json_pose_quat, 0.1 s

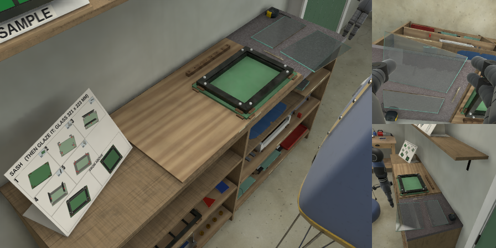R 386 -994 206, 16 5 -99, -5 100 4, 123, tips 0 -74 177, 15 71 178, -15 70 178. Base. Camera 88 662 1124, 42 -54 -73, -79 -61 0
{"arm": {"position": [0.386, -0.994, 0.206], "rotation": [0.080, -0.021, 0.996, 0.021], "gripper": 0.123, "thumb": [0.000, -0.074, 0.177], "index": [0.015, 0.071, 0.178], "middle": [-0.015, 0.070, 0.178]}, "base": [0.000, 0.000, 0.000]}

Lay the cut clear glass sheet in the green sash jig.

{"arm": {"position": [0.383, -0.993, 0.190], "rotation": [0.131, -0.097, 0.987, -0.004], "gripper": 0.108, "thumb": [0.000, -0.069, 0.177], "index": [0.015, 0.060, 0.178], "middle": [-0.015, 0.058, 0.178]}}
